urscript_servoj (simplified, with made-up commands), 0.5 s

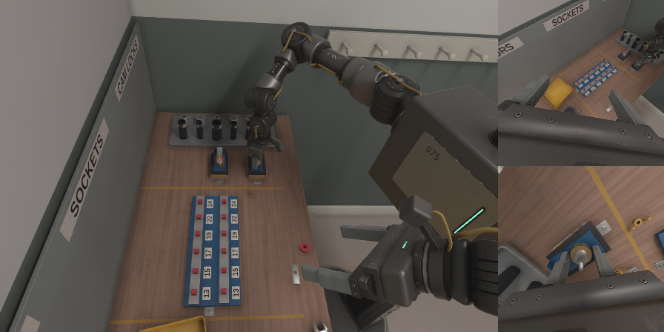R joints 78 82 -109 119 -63 -16 168, 313 -499 51, 0 0 -100, 70 72 0, 43. L joints 114 36 -66 128 -71 2 -59, 472 62 515, 47 -63 -62, -88 -40 -26, 110. Torso joints 915. Base. Camera 689 191 935, -29 -58 -76, -93 36 7
right: servoj([1.3657, 1.4225, -1.9064, 2.0708, -1.1003, -0.2767, 2.9305])
right: rq_move(155)
left: servoj([1.9855, 0.6289, -1.1468, 2.2404, -1.2333, 0.0269, -1.0221])
left: rq_move(0)
set_torso([0.915])
set_base([0.000, 0.000, 0.0000])

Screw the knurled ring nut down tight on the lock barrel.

right: servoj([1.4209, 1.4170, -1.9762, 2.0669, -1.0822, -0.2737, 2.4221])
right: rq_move(151)
left: servoj([1.9835, 0.6294, -1.1475, 2.2422, -1.2326, 0.0247, -1.0221])
set_torso([0.916])
set_base([0.000, 0.000, 0.0001])
